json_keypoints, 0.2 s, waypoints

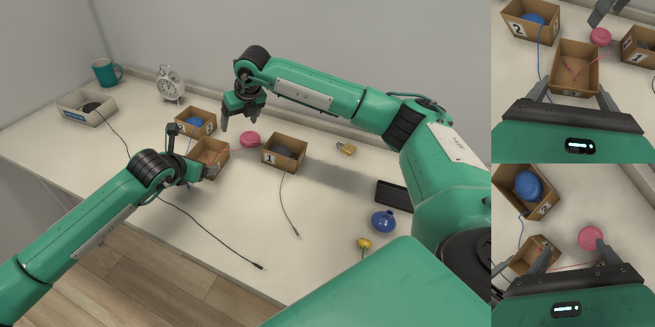R 690 -324 876, 28 5 -96, 1 -100 -5, 89. L 634 -169 824, 47 -61 -64, -79 -61 0, 88. Camera 127 -40 1351, 61 -33 -72, -48 -88 0
{"right": {"points": [657.2, -329.7, 990.8, 690.1, -269.4, 878.2, 690.7, -378.8, 873.0]}, "left": {"points": [577.9, -95.7, 900.7, 591.4, -202.0, 824.2, 677.0, -136.3, 824.2]}}

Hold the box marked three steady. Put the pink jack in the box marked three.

{"right": {"points": [657.1, -366.0, 979.9, 680.4, -304.1, 865.2, 699.9, -414.3, 864.2]}, "left": {"points": [578.0, -95.5, 900.4, 593.5, -200.3, 824.1, 675.1, -137.7, 824.0]}}
